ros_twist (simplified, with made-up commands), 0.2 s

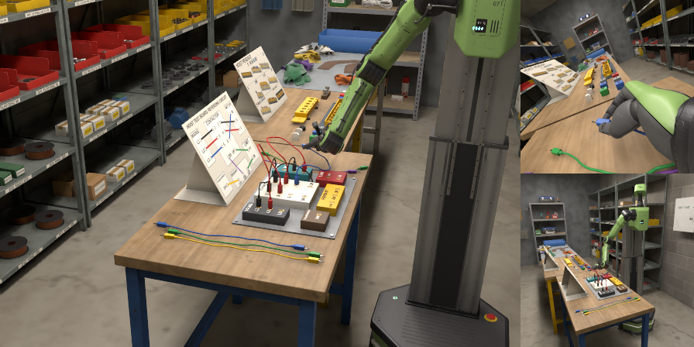R -41 -572 868, -30 -80 -52, -94 33 4, 1, tips 16 35 125, 16 58 126, 7 45 63, -10 43 56. Base. Camera 2037 -8 1676, -86 -31 -40, -35 94 1

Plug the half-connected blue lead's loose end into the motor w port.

twist: {linear: {x: 0.003, y: 0.014, z: 0.019}, angular: {x: -0.04, y: 0.04, z: -0.04}}
gripper: {position: 0.000}
thumb: {thumb_x: 0.000, thumb_y: 0.000, thumb_z: 0.000}
index: {index_x: 0.000, index_y: 0.000, index_z: 0.000}
middle: {middle_x: 0.000, middle_y: 0.000, middle_z: 0.000}
ring: {ring_x: 0.000, ring_y: 0.000, ring_z: 0.000}
cmd_vel: {linear: {x: 0.000, y: 0.000}, angular: {z: 0.00}}
